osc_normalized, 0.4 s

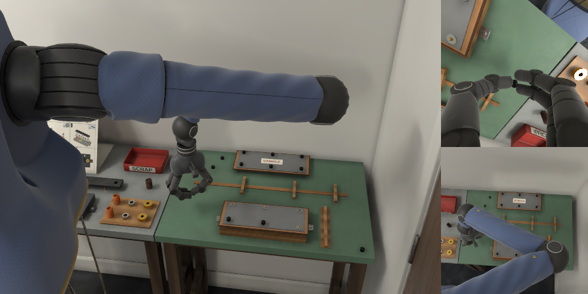R 482 -381 884, 1 0 -100, -35 94 0, 3, tips 0 -14 159, 15 9 158, -15 14 161. Base. Camera -704 -554 1909, 82 5 -57, 4 -100 -3

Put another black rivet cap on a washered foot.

[-0.086, -0.516, 0.003, 0.005, 0.000, -0.102, 1.00, 0.000, 0.000, 0.000, 0.000, 0.000, 0.000, 0.000, 0.000, 0.000, 0.000, 0.000, 0.000]
